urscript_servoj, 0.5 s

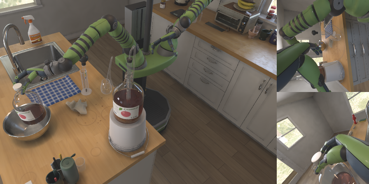R joints 45 17 -29 76 92 -35 -6, 239 -1061 372, 31 -86 -41, -93 -37 7, 35, tips 16 13 147, 24 62 145, 6 65 144. L joints 7 23 65 120 8 18 -109, 379 -199 340, 54 -54 -64, 71 71 0, 118, tips 15 35 137, 23 -120 138, 6 -120 138. Torso joints 492. Camera 1195 -1095 1125, -55 47 -69, 61 79 5
servoj([0.7876, 0.3021, -0.5101, 1.3312, 1.6001, -0.6085, -0.0981]) # right
rq_move(179) # right
set_thumb([0.016, 0.013, 0.147]) # right
set_index([0.024, 0.062, 0.145]) # right
set_middle([0.006, 0.065, 0.144]) # right
servoj([0.1138, 0.3979, 1.1413, 2.0993, 0.1383, 0.3064, -1.9012]) # left
rq_move(0) # left
set_thumb([0.015, 0.035, 0.137]) # left
set_index([0.023, -0.120, 0.138]) # left
set_middle([0.006, -0.120, 0.138]) # left
set_torso([0.492])

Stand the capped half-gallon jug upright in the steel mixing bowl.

servoj([0.8545, 0.3932, -0.5591, 1.3469, 1.5014, -0.5364, 0.0952]) # right
rq_move(212) # right
set_thumb([0.022, 0.047, 0.146]) # right
set_index([0.020, 0.035, 0.132]) # right
set_middle([0.006, 0.051, 0.138]) # right
servoj([0.1167, 0.3981, 1.1432, 2.1005, 0.1388, 0.3060, -1.9025]) # left
set_thumb([0.015, 0.037, 0.136]) # left
